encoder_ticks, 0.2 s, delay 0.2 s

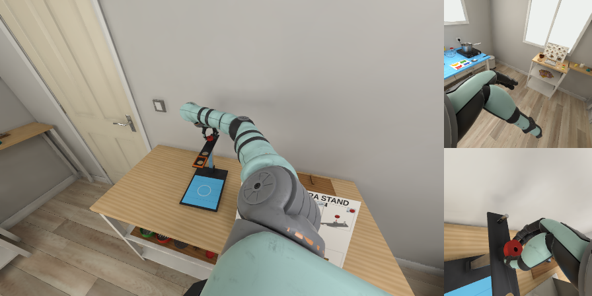R joints 51 70 -47 55 94 -127 156, 440 -640 278, 0 1 -100, -51 -86 -1, 30, tips 13 18 104, 18 60 105, 4 61 105. L joints 10 144 11 121 -98 56 -57, 435 301 601, 64 -40 -65, -43 -89 13, 81, tips 13 10 103, 18 -89 104, 3 -89 105. Torso joints 430. Base. Head -60 37. Camera 40 -77 727, 39 -69 -60, -87 -50 0
2632,2847,1518,2674,3122,601,3824,30,13,18,104,18,60,105,4,61,105,2162,3682,2169,3429,932,2685,1398,81,13,10,103,18,-89,104,3,-89,105,430,0,0,2048,1364,2469

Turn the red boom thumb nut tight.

2539,2944,1538,2852,3025,806,3562,35,13,16,104,18,63,105,4,63,106,2163,3682,2169,3429,932,2686,1397,81,13,10,103,18,-89,104,3,-89,105,430,0,0,2048,1365,2469
